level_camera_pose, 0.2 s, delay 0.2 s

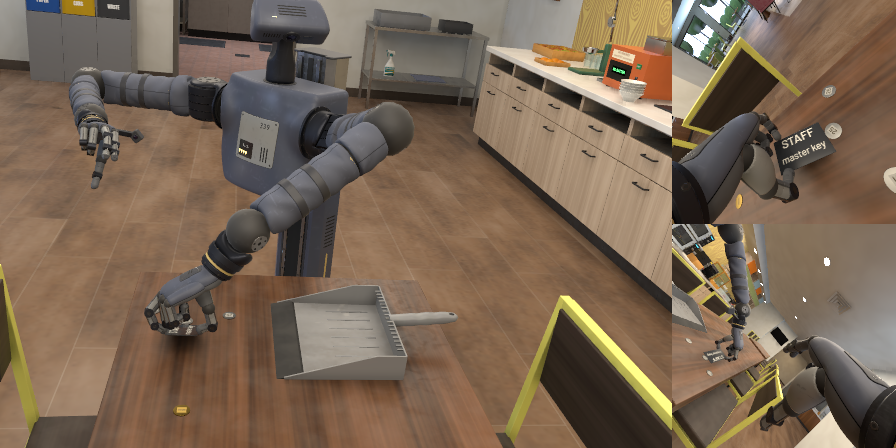R -429 464 1256, 15 61 -78, 45 -74 -49, 96, tips 15 -12 123, 24 105 124, 6 106 125, -10 40 66, -22 39 60. L -198 637 948, 3 99 -13, 99 -1 15, 31, tips 15 -16 108, 16 -78 109, 6 -45 63, -10 -42 56, -22 -42 51. Camera 661, 4 39 92, 99 -11 0
R393616564515561422545426451096t500500500i500500500m500500500r500500500l500500500 L451659487503599487599499515031t500500500i500500500m500500500r500500500l500500500

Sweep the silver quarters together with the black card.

Ri499500500 L450651489503599488599499515016t500493499i501506498r500501501
